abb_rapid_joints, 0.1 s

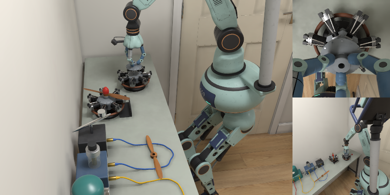R joints 22 12 115 5 44 103, 374 -157 935, 0 0 -100, -62 -78 0, 24, tips 0 -20 146, 18 10 145, -17 9 146. Torso joints 230. Base. Camera 762 1075 1618, -28 -77 -57, -94 35 0
MoveAbsJ [22.3,12.2,114.8,5.4,44.3,102.8], vmax, fine, tool0;
g_MoveTo 23.8;
Set_thumb [0.0,-19.8,145.7];
Set_index [17.6,10.3,145.5];
Set_middle [-17.2,9.4,145.6];
Set_torso [230.0];
Set_base [0.0,0.0,0.0];

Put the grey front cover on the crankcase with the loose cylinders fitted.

MoveAbsJ [22.3,12.8,115.1,5.5,43.3,102.7], vmax, fine, tool0;
g_MoveTo 9.0;
Set_thumb [0.0,-8.0,140.3];
Set_index [3.6,2.3,138.5];
Set_middle [-2.2,1.4,137.6];
